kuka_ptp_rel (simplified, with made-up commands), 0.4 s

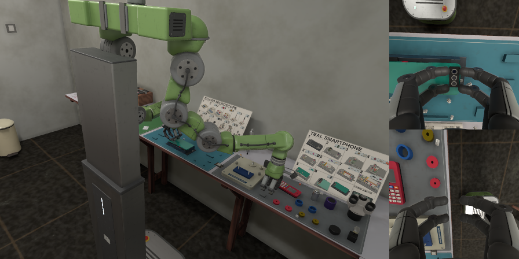R joints 47 -13 54 54 141 117 -86, 361 -492 102, 0 0 -100, -100 0 0, 18, tips 19 -17 131, 18 17 131, -18 17 130, -18 -17 131. L joints 3 -2 16 79 143 114 50, 456 219 37, 0 0 -100, -1 100 0, 15, tips 18 16 130, 18 -16 130, -18 -16 130, -18 16 130. Torso joints 847. Base. Camera -543 -739 807, 71 55 -45, 64 -76 7

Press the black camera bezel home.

R: PTP_REL {A1 -0.05, A2 0.06, A3 -0.03, A4 -0.05, A5 -0.02, A6 -0.01, A7 0.05}
R: GRIP(18.3)
L: PTP_REL {A1 0.02, A2 0.83, A3 -1.21, A4 -1.26, A5 1.21, A6 -2.32, A7 1.18}
L: GRIP(11.9)
L: SET_thumb({thumb_x 0.0, thumb_y -1.1, thumb_z 0.9})
L: SET_index({index_x 0.0, index_y 0.1, index_z 1.5})
L: SET_middle({middle_x 0.0, middle_y -0.3, middle_z 1.0})
L: SET_ring({ring_x 0.0, ring_y -0.4, ring_z 1.0})
